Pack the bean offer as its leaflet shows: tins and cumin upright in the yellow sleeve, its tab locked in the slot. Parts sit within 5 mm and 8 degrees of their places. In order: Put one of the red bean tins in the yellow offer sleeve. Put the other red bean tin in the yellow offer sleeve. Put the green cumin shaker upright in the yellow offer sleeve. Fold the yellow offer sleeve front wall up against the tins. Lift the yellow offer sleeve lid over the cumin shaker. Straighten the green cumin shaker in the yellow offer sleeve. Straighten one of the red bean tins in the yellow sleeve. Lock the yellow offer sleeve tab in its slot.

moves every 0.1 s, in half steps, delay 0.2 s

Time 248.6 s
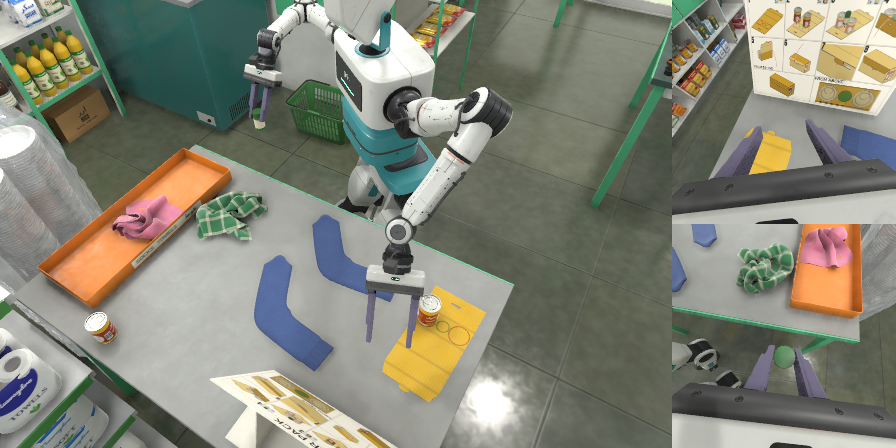C550 R421755591476588458413500550035e466704689 L520754376488577437402500518080e571650452

B505500478
L497500501 B508500466
R499500502 L497500501 B511499455
L496500501 B514499445
B515499438
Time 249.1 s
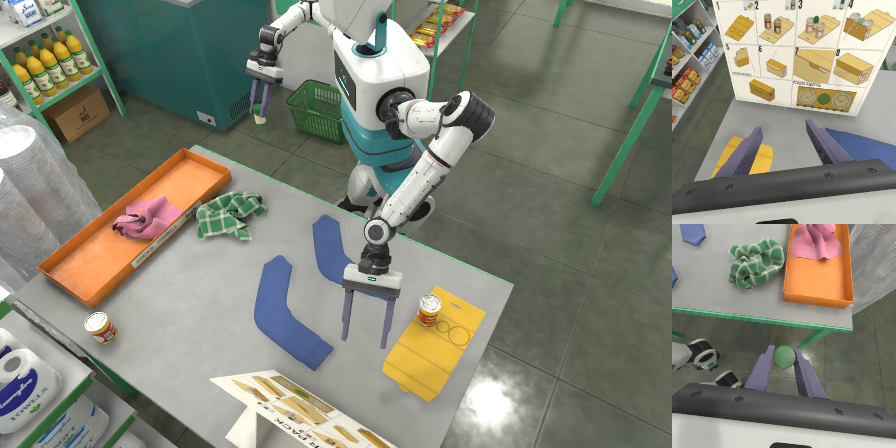C550 R421755598473588460417500555035e471704692 L506754376484577438403500524080e562650449

B516499432
R502500501 L500500500 B517499427
B518499425
B519499425
B518499426
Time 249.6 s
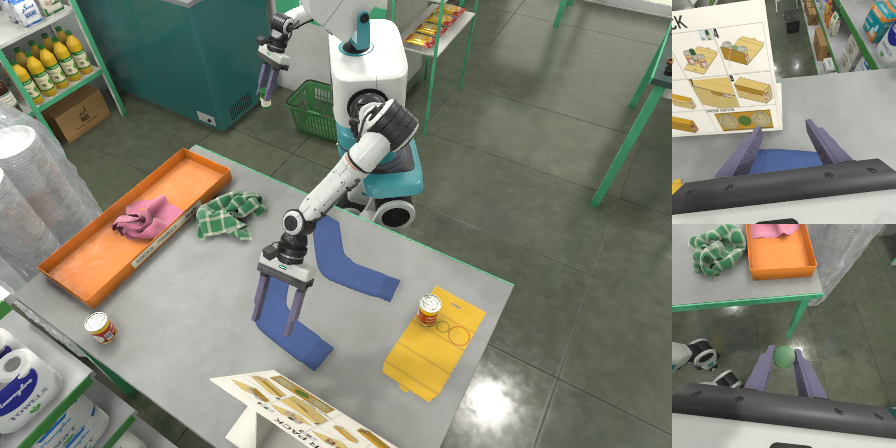C550 R424755626463588469435500576035e495704703 L445754390468577445413500550080e523651444

B517499429
B516499434
B514499442
B512499450
B510499460
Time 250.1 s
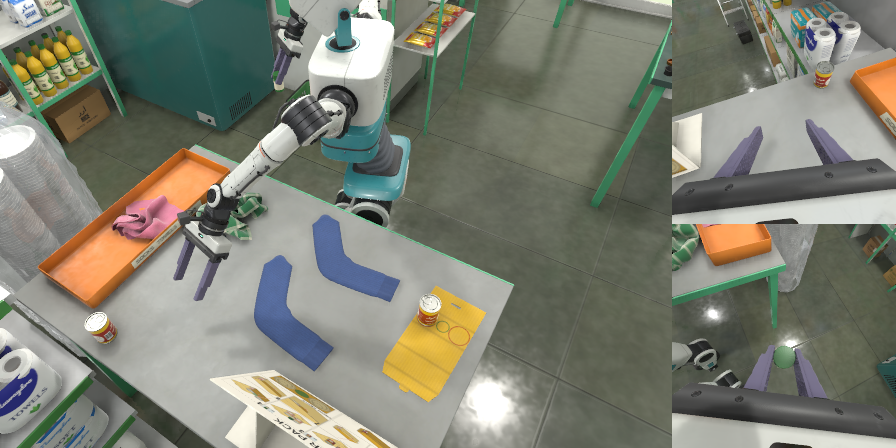C550 R434755652456588480458500591035e524704706 L390754419455577455430500571080e479651451

L503498499 B507500471
B504500482
L501500496
R498500499 L503500497
hold
